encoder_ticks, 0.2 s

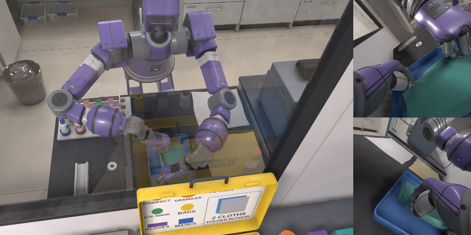R joints 102 52 -88 117 86 -48 -24, 421 -65 31, 0 1 -100, 11 99 1, 0, tips 18 45 121, 22 58 126, 7 50 123, -10 44 55. L joints 97 8 -62 57 86 -74 -59, 576 -62 30, 0 0 -100, 11 99 0, 0, tips 15 -60 120, 22 -71 125, 4 -71 124, -13 -69 121. Torso joints 340. Base. Camera 1167 -252 1169, -61 20 -76, 26 96 5
3204,2639,1050,3381,3031,1499,1777,0,18,45,121,22,58,126,7,50,123,-10,44,55,3147,2139,1348,2695,3031,1208,1377,0,15,-60,120,22,-71,125,4,-71,124,-13,-69,121,340,0,0,2048

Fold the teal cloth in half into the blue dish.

3201,2646,1051,3380,3037,1499,1765,0,18,64,112,20,41,119,5,43,118,-10,44,55,3144,2134,1347,2691,3028,1214,1376,0,18,-75,112,20,-55,121,4,-70,123,-13,-69,121,340,0,0,2048
